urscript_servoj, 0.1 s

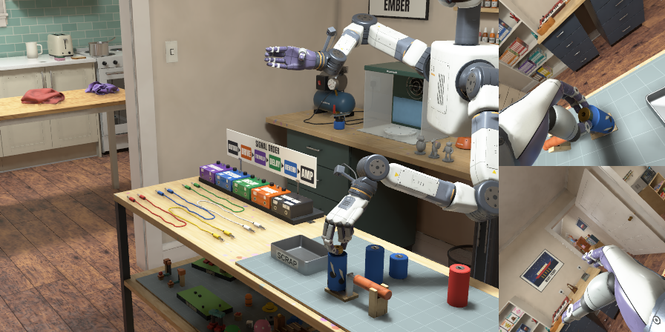R joints 122 55 -126 124 -19 -45 -151, 600 -117 568, 50 87 7, 85 -50 14, 96, tips 15 -12 123, 21 106 124, 4 106 125, -13 107 122, -28 104 102. L joints 9 33 4 102 13 -81 36, 536 448 138, 1 -1 -100, -83 -56 0, 20, tips 14 -30 124, 24 -65 125, 6 -65 124, -10 -41 57, -22 -41 52. Torso joints 809. Base. Camera 884 2024 827, -7 -96 -28, -100 8 -1
servoj([2.1372, 0.9592, -2.1923, 2.1591, -0.3347, -0.7875, -2.6322]) # right
rq_move(0) # right
set_thumb([0.015, -0.012, 0.123]) # right
set_index([0.021, 0.106, 0.124]) # right
set_middle([0.004, 0.106, 0.125]) # right
set_ring([-0.013, 0.107, 0.122]) # right
set_little([-0.028, 0.104, 0.102]) # right
servoj([0.1629, 0.5811, 0.0623, 1.7784, 0.2267, -1.4127, 0.6265]) # left
rq_move(202) # left
set_thumb([0.014, -0.030, 0.124]) # left
set_index([0.024, -0.065, 0.125]) # left
set_middle([0.006, -0.065, 0.124]) # left
set_ring([-0.010, -0.041, 0.057]) # left
set_little([-0.022, -0.041, 0.052]) # left
set_torso([0.809])
set_base([0.000, 0.000, 0.0000])

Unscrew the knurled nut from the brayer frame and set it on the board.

servoj([0.3025, 0.4211, 0.0119, 1.6965, -0.1576, -1.6937, 1.0173]) # left
rq_move(241) # left
set_thumb([0.017, -0.045, 0.120]) # left
set_index([0.023, -0.058, 0.123]) # left
set_middle([0.005, -0.058, 0.122]) # left
set_little([-0.022, -0.042, 0.051]) # left
set_base([0.000, 0.000, -0.0001])
